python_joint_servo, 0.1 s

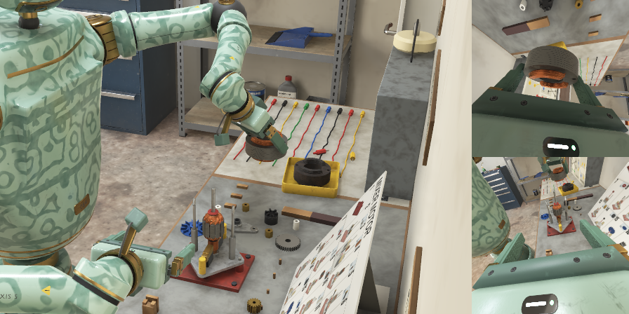R joints 60 72 -63 102 -50 75 -111, 433 -222 211, -4 95 -30, 100 5 0, 110. L joints 109 38 -107 118 116 -135 8, 487 252 197, 33 54 -77, -86 52 -1, 94. Torso joints 303. Base. Camera 818 -995 823, -27 84 -46, 95 32 2
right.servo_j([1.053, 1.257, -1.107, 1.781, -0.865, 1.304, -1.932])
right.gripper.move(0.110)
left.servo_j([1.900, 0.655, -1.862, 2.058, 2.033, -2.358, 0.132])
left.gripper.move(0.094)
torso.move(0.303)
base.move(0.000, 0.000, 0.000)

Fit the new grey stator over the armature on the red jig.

right.servo_j([1.052, 1.258, -1.107, 1.783, -0.864, 1.302, -1.932])
left.servo_j([1.993, 0.451, -1.899, 1.996, 2.196, -2.337, 0.257])
left.gripper.move(0.074)
